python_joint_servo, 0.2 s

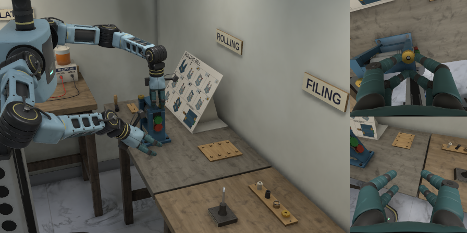R joints 24 82 -56 131 27 -28 135, 462 -219 976, 66 38 -64, 50 -87 0, 47, tips 19 -31 131, 19 32 131, -19 31 131, -19 -31 131. L joints 78 30 -86 86 -101 87 -31, 515 108 984, 0 0 -100, 5 -100 0, 20, tips 19 17 130, 19 -19 131, -19 -4 126, -19 5 127. Torso joints 789. Base. Camera 386 -1447 1681, 12 89 -44, 99 -13 0
right.servo_j([0.426, 1.431, -0.984, 2.278, 0.477, -0.486, 2.363])
right.gripper.move(0.047)
right.move_thumb(0.019, -0.031, 0.131)
right.move_index(0.019, 0.032, 0.131)
right.move_middle(-0.019, 0.031, 0.131)
right.move_ring(-0.019, -0.031, 0.131)
left.servo_j([1.353, 0.516, -1.493, 1.496, -1.759, 1.520, -0.545])
left.gripper.move(0.020)
left.move_thumb(0.019, 0.017, 0.130)
left.move_index(0.019, -0.019, 0.131)
left.move_middle(-0.019, -0.004, 0.126)
left.move_ring(-0.019, 0.005, 0.127)
torso.move(0.789)
base.move(0.000, 0.000, 0.000)

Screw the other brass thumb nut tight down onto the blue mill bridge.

right.servo_j([0.423, 1.433, -0.983, 2.283, 0.470, -0.488, 2.370])
right.move_thumb(0.019, -0.032, 0.131)
left.servo_j([1.362, 0.542, -1.504, 1.517, -1.748, 1.516, -0.828])
left.gripper.move(0.005)
left.move_thumb(0.019, -0.017, 0.109)
left.move_index(0.020, 0.028, 0.096)
left.move_middle(-0.019, 0.029, 0.098)
left.move_ring(-0.019, -0.027, 0.098)
